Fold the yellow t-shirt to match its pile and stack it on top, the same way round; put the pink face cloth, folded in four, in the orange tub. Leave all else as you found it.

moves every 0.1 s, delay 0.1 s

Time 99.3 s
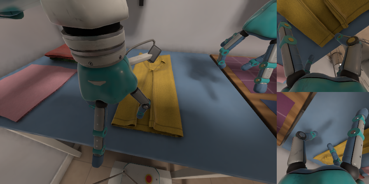C547 R562534305502600509402500518040t500474623i592500612m500527623r404500608e623474263 L487545281500600500598500482081t500547623i595500610m500453623r408500612e420497306 E509546

L517495522
L517496522
L516497522500500499500
L515498522
L513498522
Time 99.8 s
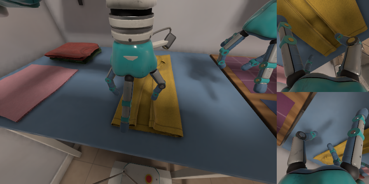C547 R562534305502600509402500518040t500474623i592500612m500527623r404500608e622474263 L495544292500600500598500482081t500547623i595500610m500453623r408500612e425494308 E509546

L513499521
L512503521
L511508521
L510513521
L509516520
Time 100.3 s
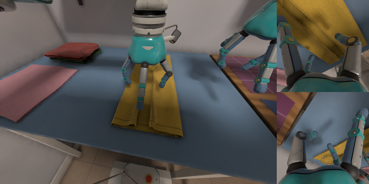C547 R562534305502600509402500518040t500474623i592500612m500527623r404500608e623474263 L503547305500600500598500482081t500547623i595500610m500453623r408500612e431493308 E509546

L506514515
L504510510500499500500
L502505505
hold
hold
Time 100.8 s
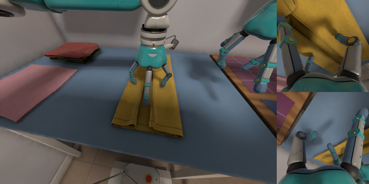C547 R562534305502600509402500518040t500474623i592500612m500527623r404500608e622474263 L506553311500600500598500483081t500547623i595500610m500453623r408500612e434494307 E509546

hold
hold
L500499499
L500500499
hold
L500500499
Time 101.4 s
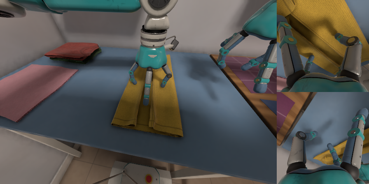C547 R562534305502600509402500518040t500474623i592500612m500527623r404500608e623474263 L506553311500600500598500483081t500547623i595500610m500453623r408500612e434494307 E509546

L500500499
L500500499
L500500499
L499500499
L499500500
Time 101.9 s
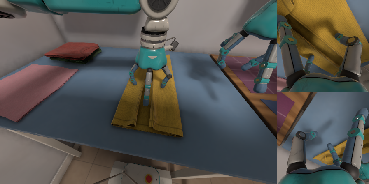C547 R562534305502600509402500518040t500474623i592500612m500527623r404500608e623474263 L506554311500600500598500483081t500547623i595500610m500453623r408500612e434495307 E509546

L500500500
L500500499
L500500499
hold
hold
